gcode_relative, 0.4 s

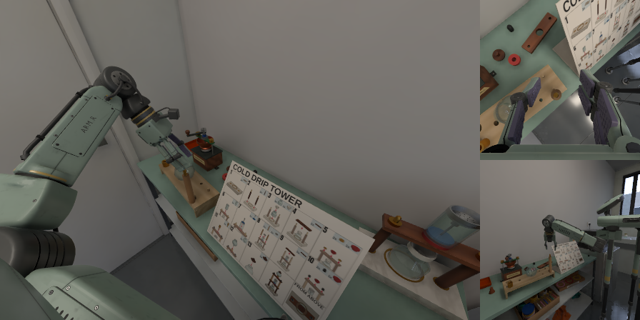R 536 384 1056, 25 -43 -87, -86 -51 0, 60. Base. Camera 235 39 1346, 73 36 -57, 44 -90 0

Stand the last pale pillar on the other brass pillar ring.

G91 G1 X-2.2 Y13.8 Z-2.9 A-0.2 B-0.1 C0.7 S59.9
